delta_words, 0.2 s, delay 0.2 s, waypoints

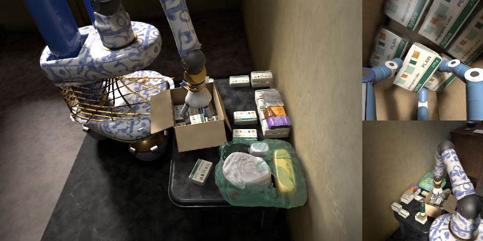R -22 720 696, 1 100 -7, 100 0 10, 64, tips 0 -45 147, 32 19 146, -32 19 146. Base. Camera 777, -10 71 70, 99 13 0

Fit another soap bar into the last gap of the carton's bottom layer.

R down 6 tipnear 2 open 7t500496500i504502500m496502500 B500500500
